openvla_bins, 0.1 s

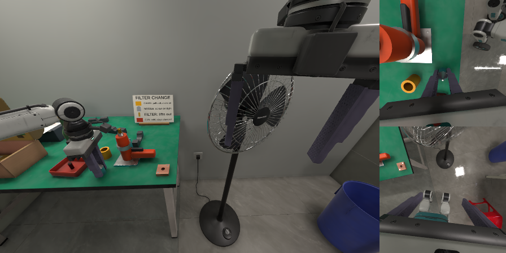R 142 33 226, 0 86 51, 95 16 -27, 128. L -352 174 500, 0 86 51, 19 50 -85, 27. Base. Camera 421, 0 -86 -51

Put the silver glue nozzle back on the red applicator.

128 128 128 128 128 128 255 128 119 123 128 128 128 35 128 128 128
